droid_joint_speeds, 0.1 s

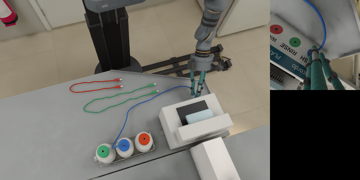R joints -69 30 78 97 72 -45 95, 569 304 66, 63 -19 -76, -73 21 -65, 24. Torso joints 967. Base. Camera 840 -96 1023, -37 11 -92, 30 95 -1

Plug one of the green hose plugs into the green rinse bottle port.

[-0.13, 0.09, -0.35, 0.43, -0.09, -0.04, 0.13, 0.81, 0.000, 0.000, 0.000, 0.00]
